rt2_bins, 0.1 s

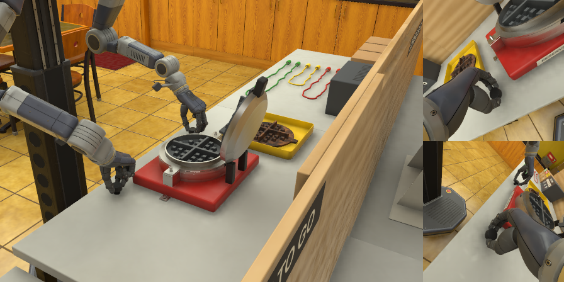R 367 -206 827, 0 0 -100, -12 99 0, 23, tips 15 28 124, 24 66 125, 6 66 125, -10 40 60, -21 40 54. L 364 207 827, 0 0 -100, -100 1 0, 23, tips 15 -29 124, 24 -66 125, 6 -67 125, -10 -40 59, -21 -40 54. Base. Camera 1051 -922 1484, -42 78 -47, 87 49 3

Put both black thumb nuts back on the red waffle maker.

0 128 128 128 128 128 128 233 128 126 129 128 129 128 128 129 128 128 128 128 128 128 128 128 128 128 128 128 128 234 128 130 129 129 126 128 128 127 128 128 127 127 128 127 127 128 128 128
